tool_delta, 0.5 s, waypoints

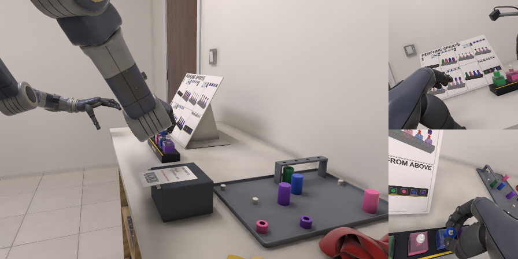R -105 223 900, 7 98 19, 98 -2 -22, 14, tips 15 32 124, 24 60 125, 7 61 125, -10 43 56, -22 42 51. L -363 220 1110, 73 66 -15, -67 66 -33, 96, tips 15 12 123, 21 -106 124, 4 -106 125, -13 -107 122, -28 -104 102. Base. Camera 1149, 0 24 97, 100 -1 0

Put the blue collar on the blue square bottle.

R498500503498499509486t503514496i498494498m499492497r500500500l501499501 L499501499 B500500500
